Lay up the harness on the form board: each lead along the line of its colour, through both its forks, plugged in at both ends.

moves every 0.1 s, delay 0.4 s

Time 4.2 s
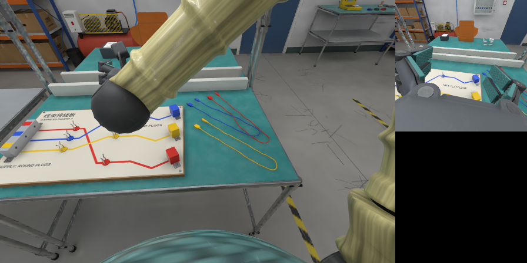C544 R459556362477525594595527516112e569472324

hold
R500498500
R500492500e500492500
R500485500e499484501
R499479499e500479500
R499475499e503479498
R500476500e503479498
R501478500e501479499
R500480500e500479500
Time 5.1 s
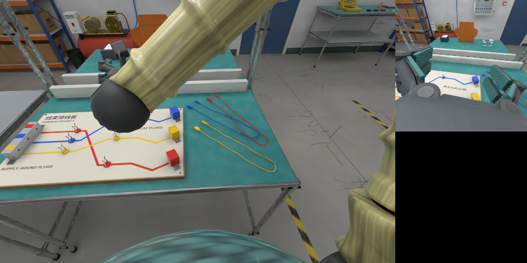C544 R459555362477525594595527516112e569471324

R499479500e500480500
R500481500e499481501
R500481500e499480501
R500480500e499479500
R499482500e498480501
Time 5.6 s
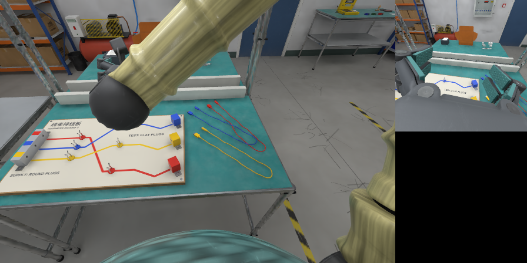C544 R459554362477525594595527516112e570472324

R500487499e496483503
R500495500
hold
hold
hold
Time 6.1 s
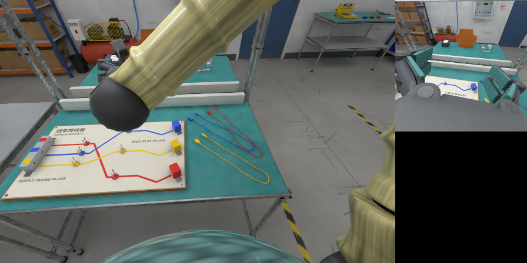C544 R459556362477525594595527516112e569472324

hold
hold
R499501501
R498503502500499500500e499499499
R496505505500497500500e499498497
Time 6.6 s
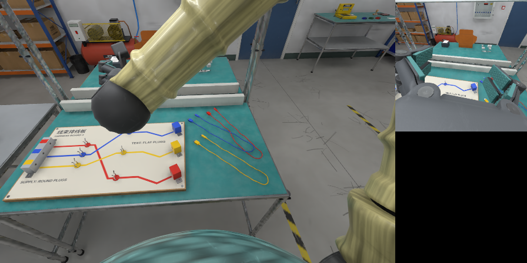C544 R459556362477525594595527516112e569472325

R494507508499495499500e498497496
R493511511498494499500e497496496
R492513513498493499500e496496495
R493516514498492498500e496496494
R494518516498492497500e496496494
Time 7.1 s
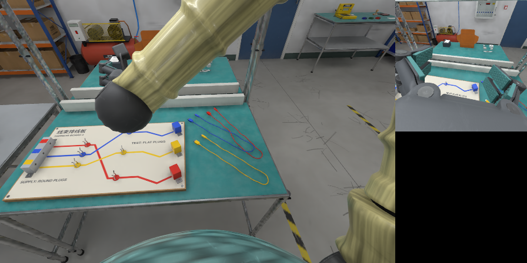C544 R458558365474526593594527519112e568471324

R496521517497491497500e495495493
R499525518495489496500e495494491
R503527518495489494500e495493490
R508528518494489492500e495493490
R513530518493489491500e495492489
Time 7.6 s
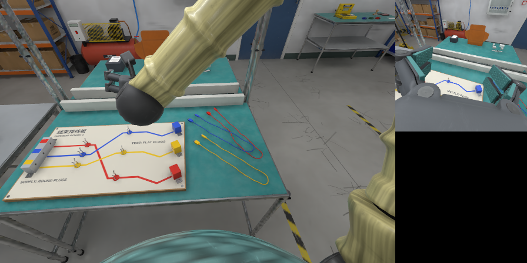C544 R454568373462530587592524532112e565469321

R519531517492490490500e494491488
R527531516491491488500e493491487
R534530515490492487500e493491486
R540530513490493486500e492491485
R546528510489494485500e490491485
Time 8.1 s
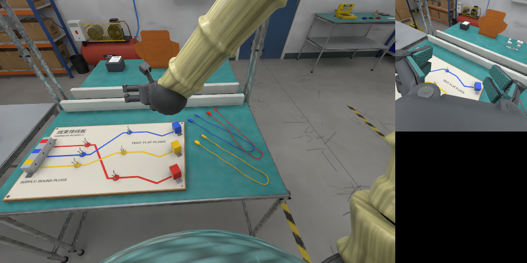C544 R460584383450546573586516548112e561465316

R552525508489496485500e490491485
R556521507489497484500e489491485
R558518504489499484500e488492485
R559513502489500485500
R558509500490501485500
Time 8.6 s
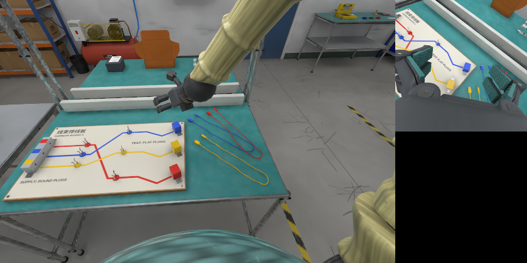C544 R480599389456569558582505557112e560462311

R555506499491502486500e486494488
R549503497491502487500e488495490
R544501496492503488500e489496491
R537500496494503490500e490497493
R529498497496502493500e491497494
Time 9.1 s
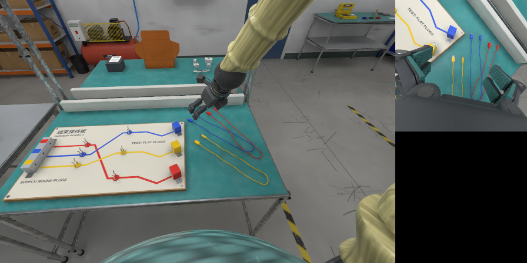C544 R516608391478589540580493559112e557458304

R520498498497501495500e492498496
R511499499498501496500e494499498
Re495500499
hold
hold
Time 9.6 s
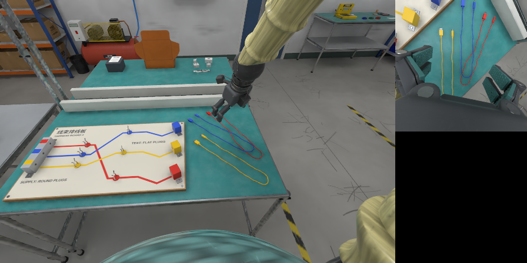C544 R534608389493595531581487557112e555457301

hold
hold
B500500507
B500500520
B500500535
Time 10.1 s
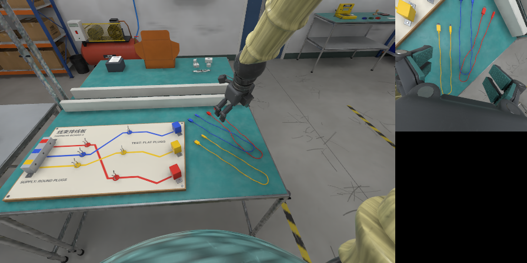C544 R536607389496595530581486557112e554456300

R498500500 B500500549
R498500500 B500500560
R498499500 B500500567
R498499500 B500500570
B500500570
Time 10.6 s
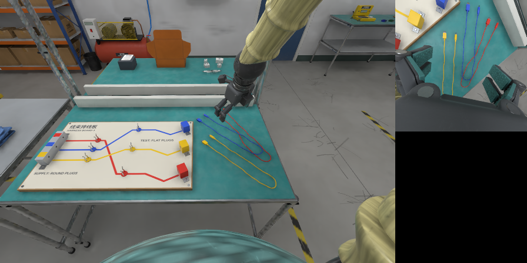C544 R536607389496595530581486557112e554456300

B500500566
B500500558
B500500548
R501500499 B500500535
B500500520
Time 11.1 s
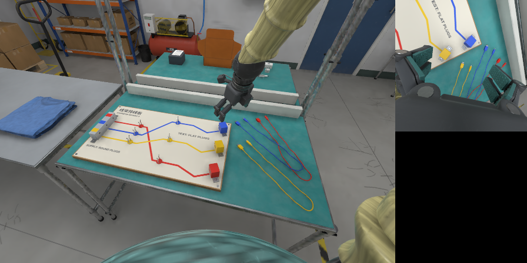C544 R535607389496595530581486557112e553456300

R502500499
R503499499
R501499500
hold
hold
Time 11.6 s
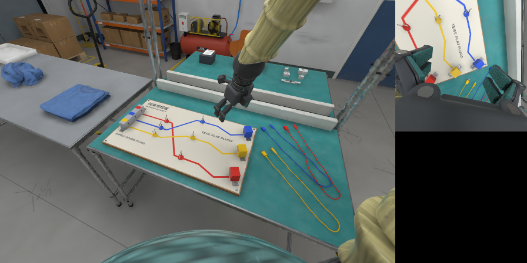C544 R536608388496595530581486557112e553456300

hold
hold
R508503499499501500460
R519508498498502499460e500502504
R535515496497504499460e497504508
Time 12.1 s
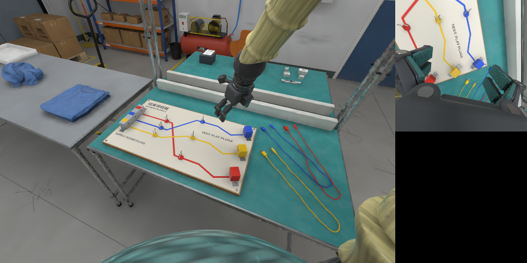C544 R536607389496595530581486557112e554456300

R548520494496505499460e503506513
R555524493497506498464e514508518
R558527493497507498500
R557530493496507499500
R555533493494506499500
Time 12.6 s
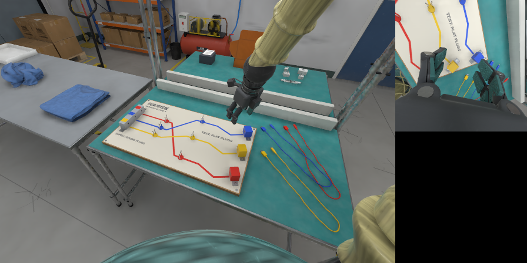C544 R550613387498597526584487553057e556458304

R553535493491506500500
R551536493489505501500
R548539493489505501500e536530531
R541541494490505501500e531532531
R525542496493503500500e520532532
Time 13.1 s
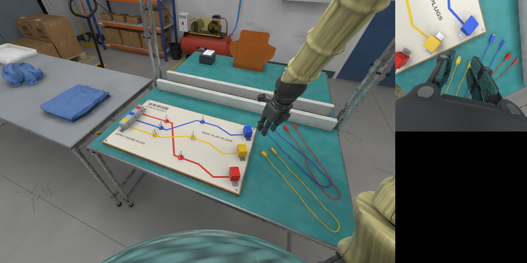C544 R578628384501598518589491545036e568465314

R511540499
R502530500
R500518499
R499507499500500500500
hold
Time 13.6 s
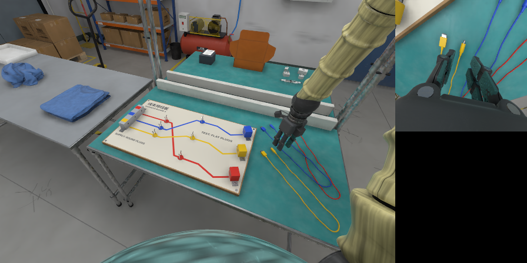C544 R598651381499600500592500539036e586481331

hold
hold
hold
hold
hold
hold
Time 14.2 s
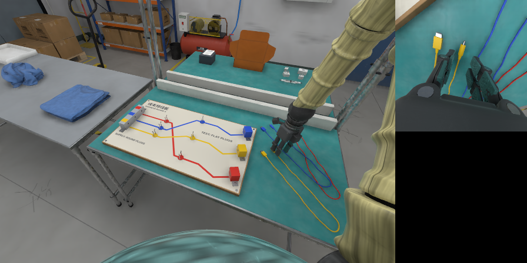C544 R599658381500600500592500539036e588488338

hold
R499500500
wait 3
R497503500500500500490
R495507501
R496512502
R497515501
R498512500
R499507500
R500503500
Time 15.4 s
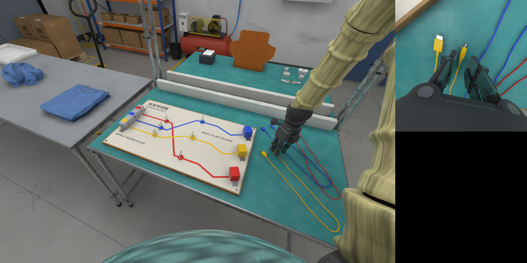C544 R597661381500600500592500539026e587490340

hold
R500500500500499500490
R500500500500499500490
R499500500500500500477
hold
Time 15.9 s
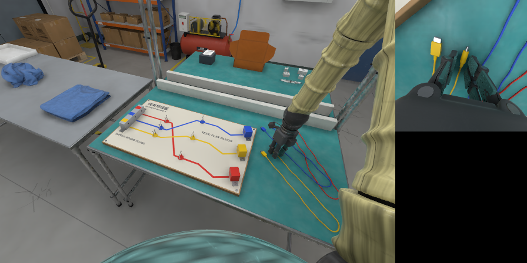C544 R597665381500600500592500539026e587493343

hold
hold
hold
hold
R500491500
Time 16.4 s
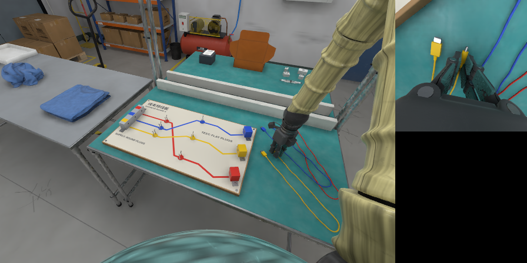C544 R597665381500600500592500539010e587493343

R500480499
R497464497501499500500
R491453495501498499500e489465468
R474460486503496499500e479465468
R457474476505493499500e469470474
R448486471505491498500e464477482
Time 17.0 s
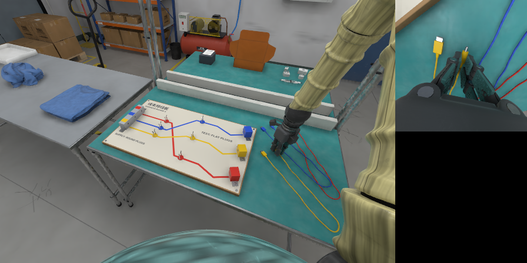C544 R596657381500600501592500540010e585487337

R447493470504491499500e464483488
R446500471501491500500e465491494
R444504475499490501500e467497498
R442506489499489501500e466502504
R441506504500489501500e467506508
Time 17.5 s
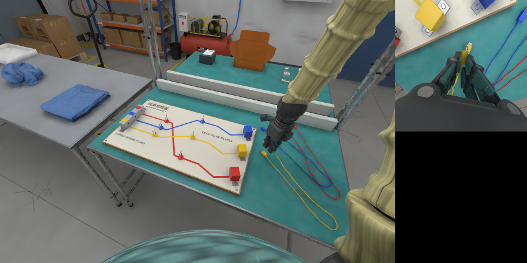C544 R575643369502600509586494551010e569472325

R443507519501490502500e469509511
R446506529501491502500e472512512
R448505534502491502500
R449504536503491501500
R452502537503491501500
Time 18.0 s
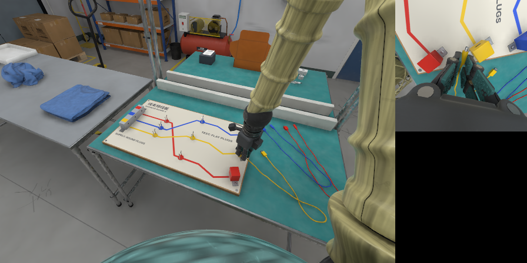C544 R544646366500600510574493567010e547473327

R455500538502491501500
R459500537502492501500
R460499536503493501500
R461499532503496502500e487512509
R462499528503498502500e487512507
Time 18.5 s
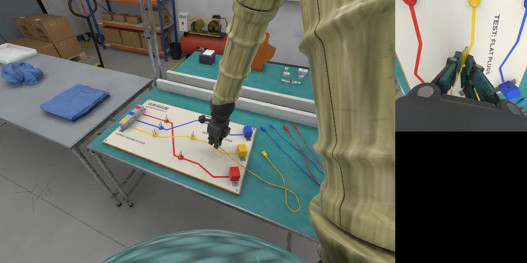C544 R518648385497599513562492578010e532480332

R463499526503500502500e484512506
R464500524503500502500e483512505
R471506520503500502500e485513507
R479513514503500502500e488516510
R487518509e490516511
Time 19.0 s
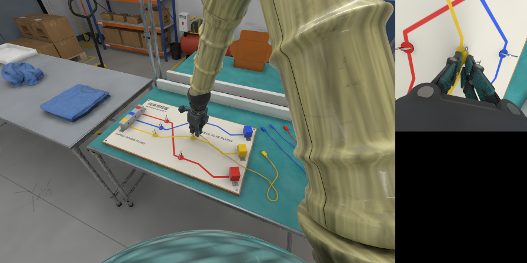C544 R496647402494598517557489582010e522487336

R489520504501498501500e491516510
R477510500502490500500e489510504
R462497495503480498500e485503496
R453487492504474496500e484497490
R449483491504473496500e486496489
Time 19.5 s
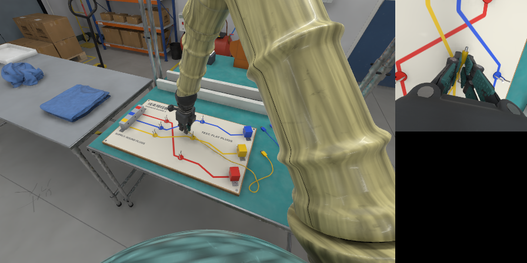C544 R485655409492598520556488582010e515495340

R450484495503479498500e486498491
R451487498503487500500e485502493
R452491501502493502500e483506495
R455496503502498503500e482509497
R460502504502500503500e487512503
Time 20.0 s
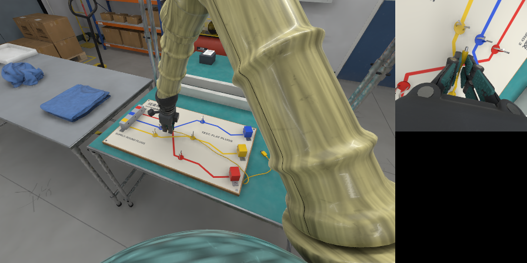C544 R460649406488597522516480597010e506495336

R467508503502500503500e491515507
R478514502e495516510
R487520501500500502500e497518512
R490520504497505501500e495520512
R490517508493510499500
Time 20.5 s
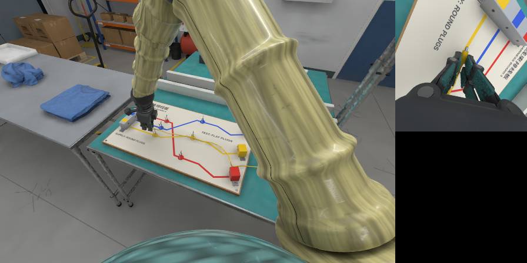C544 R437648408484596524512477597010e498500336

R487510514490517498500e494526514
R484504518487520496500e493530515
R481498517487515494500e490532513
R480495514489507494500
R484495510493502495500
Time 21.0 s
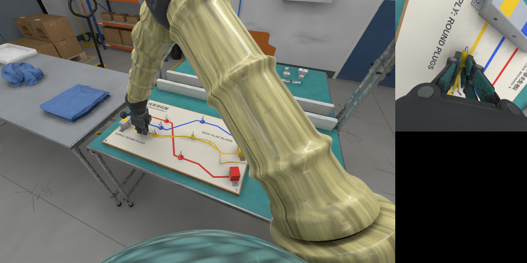C544 R430657411487598518526486595010e495512343

R490496506496500497500
R495499502498500499500
hold
hold
hold
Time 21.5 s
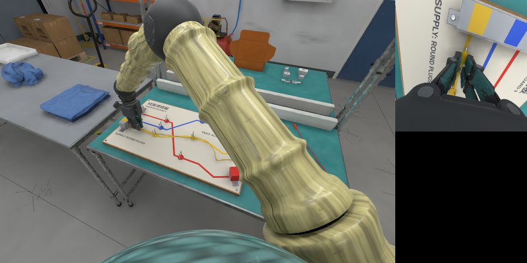C544 R422656418499600502539499592010e491525347

hold
hold
hold
hold
hold
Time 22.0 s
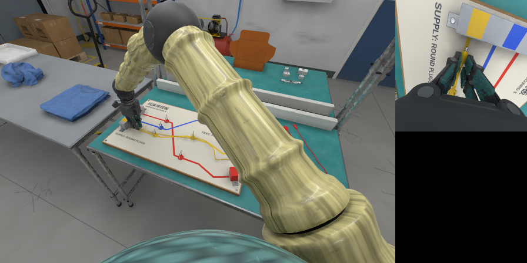C544 R421656418499600501539500592010e490527348

hold
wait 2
R496499503
R492499505500499500500
R492500504
R496500503
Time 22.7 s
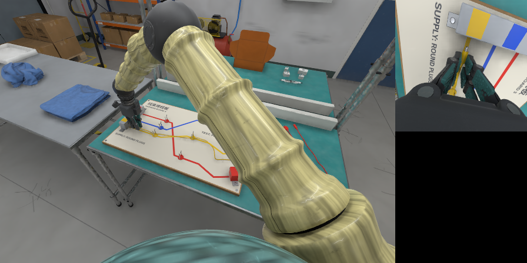C544 R421656418499600501539500592010e490527348

R498499502
hold
R500500499
hold
hold
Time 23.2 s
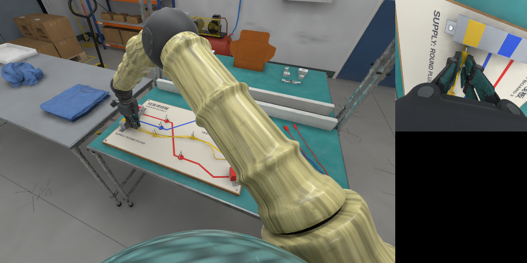C544 R418656420499600500538500592010e488530348

hold
hold
hold
R499500500
R498499501
R497499502
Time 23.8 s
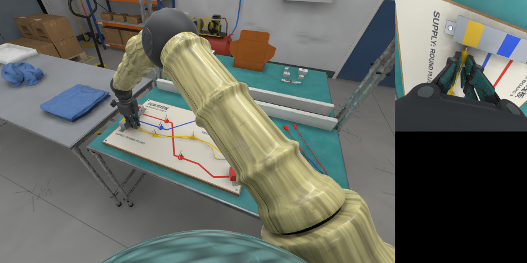C544 R418656420499600501538500592010e488530348

R495500502
R494500502e501505503
R494500503e503506505
R493500503e503506505
R491500503e502507504
hold
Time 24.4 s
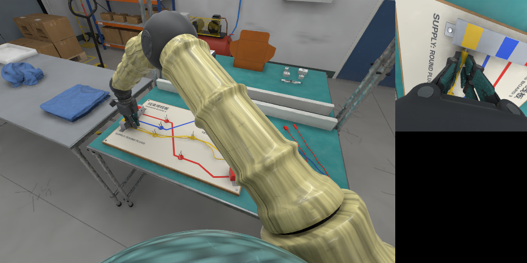C544 R417656421499600500538500592010e488532349

hold
R498500501
R500500500
hold
R501500500
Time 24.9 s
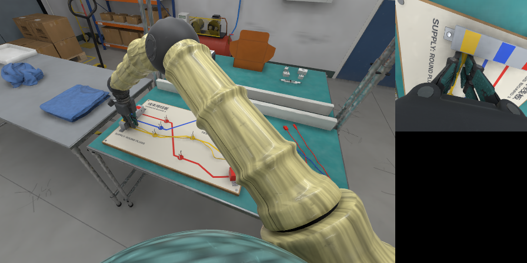C544 R415656421500600500538500592010e488534350

hold
hold
R500500500500500500513
hold
hold
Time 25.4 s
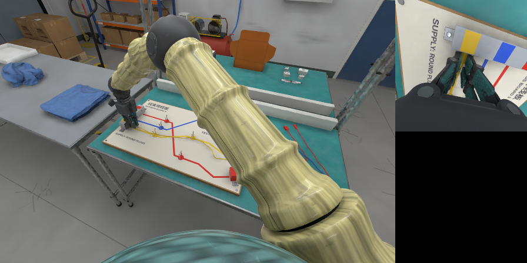C544 R416656421499600501538500592010e490533350

hold
hold
hold
R500491499500500500512
R502480499501498500500
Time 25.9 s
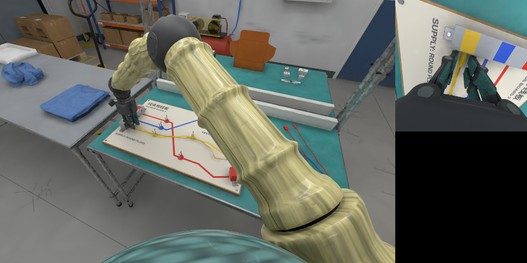C544 R416656421499600501538500592023e490533350

R512469497503491502500
R524464493506482503500e531452495
R540471490512470503500e543445494
R550484487515461503500e550447493
R555492484516457500500e550455493
R555492484516456497500e547461492
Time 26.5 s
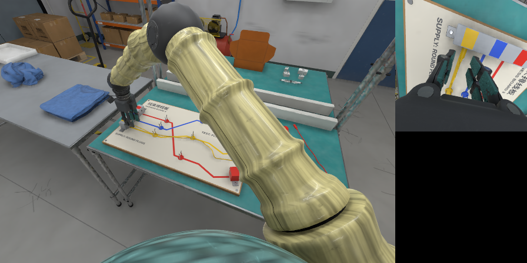C544 R418648421498600503533498594035e493526349

R557494484514456493500e544468492
R559496484513457490500e542473493
R560499484511457487500
R560499484509456485500
R560499484507456483500e550488498
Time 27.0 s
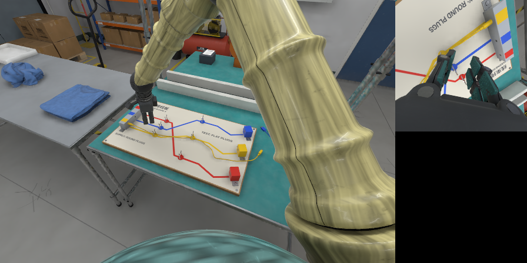C544 R444639414485596524463473589035e517498344

R561500483506457482500e554492500
R561501484506457482500e557495500
R561501485505457482500
R560500485504456482500
R560500484503456482500
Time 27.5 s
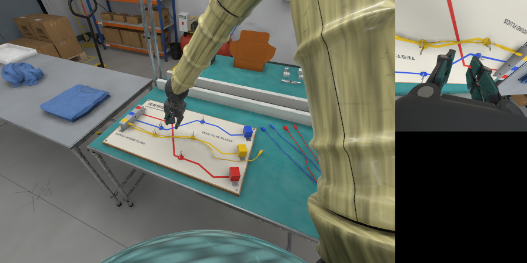C544 R480637404485594530403480515035e547486341

R559501485502458483500e563506492
R557501486501460484500
R554502487499462486500
R550502487498463487500
R549503488497465488500e553513487
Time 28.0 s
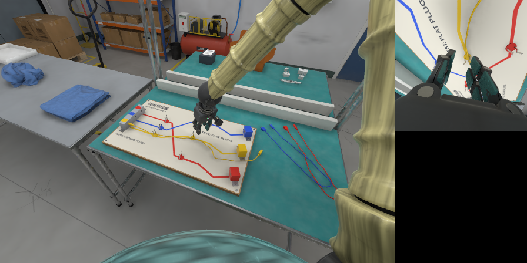C544 R513638394491596528425512435035e580485337

R546504489496467490500e554518487
R545505489494468491500e551520486
R544505489493468492500e549521484
R542506489493468493500e548524484
R542507489492469494500e545526484
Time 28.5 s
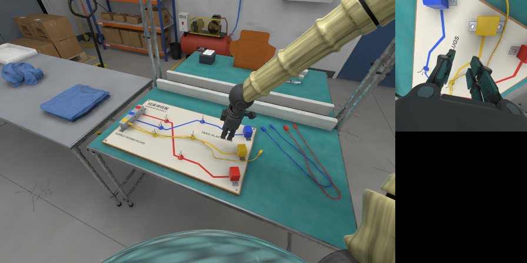C544 R541639387495598521490520403035e611491330

R540513490492471495500e537526488
R535521491493475497500
R522523494495484498500
R508518498
R501510500499499499500
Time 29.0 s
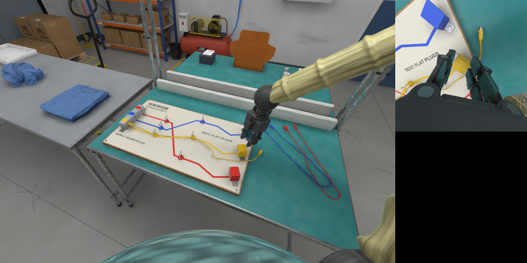C544 R562642381498600508546508411035e632502322

R499503500500500499500
R500500500
hold
hold
hold
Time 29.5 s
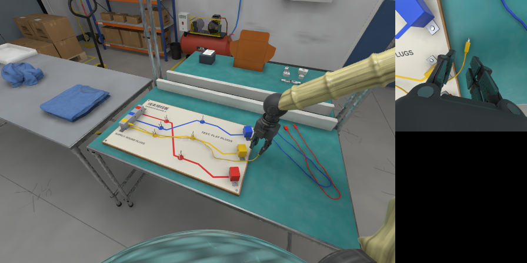C544 R572651378500600500567500426035e639510323

R507503499500496500500
R514508498500493500500
R514516498500494500500e510513499
R509521499500495500500e505514505
R504521499e501511508
